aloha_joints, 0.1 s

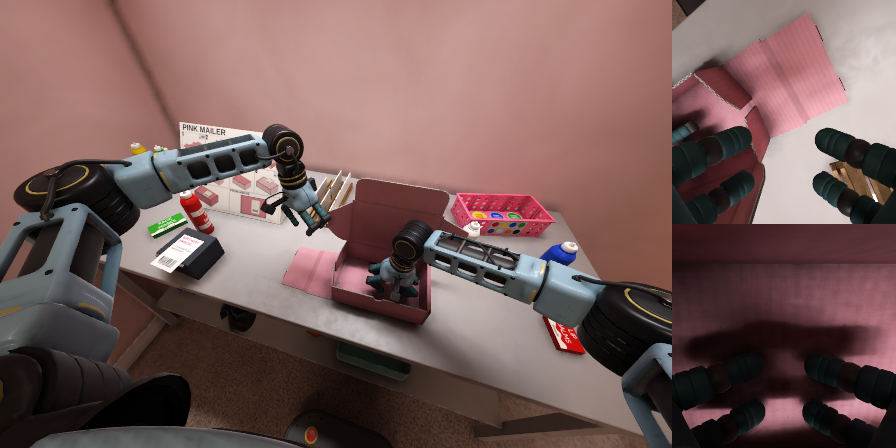R joints 77 19 -98 84 79 -72 -24, 477 -23 -3, 2 7 -100, -2 100 7, 24, tips 19 -20 109, 19 20 109, -19 20 109, -19 -21 110. L joints 93 53 -92 96 -80 85 104, 494 211 157, -2 -17 -99, 49 86 -16, 39, tips 18 27 112, 19 -28 113, -19 -29 114, -19 29 114. Torso joints 670. Base. Head 17 45. Camera 128 25 573, 68 21 -70, 29 -96 0
[1.631, 0.917, -1.597, 1.679, -1.397, 1.484, 1.811, 0.35, 0.018, 0.027, 0.112, 0.019, -0.028, 0.113, -0.019, -0.029, 0.114, -0.019, 0.029, 0.114, 1.338, 0.331, -1.707, 1.459, 1.378, -1.264, -0.424, 0.22, 0.019, -0.020, 0.109, 0.019, 0.020, 0.109, -0.019, 0.020, 0.109, -0.019, -0.021, 0.110, 0.670, 0.000, 0.000, 0.000, 0.298, 0.782]

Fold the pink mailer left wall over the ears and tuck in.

[1.659, 0.835, -1.579, 1.608, -1.402, 1.539, 1.626, 0.22, 0.018, 0.018, 0.110, 0.019, -0.020, 0.109, -0.019, -0.021, 0.109, -0.019, 0.021, 0.110, 1.318, 0.340, -1.718, 1.460, 1.355, -1.227, -0.420, 0.31, 0.018, -0.031, 0.117, 0.019, 0.020, 0.109, -0.019, 0.020, 0.109, -0.019, -0.023, 0.112, 0.668, 0.000, 0.000, 0.000, 0.296, 0.782]
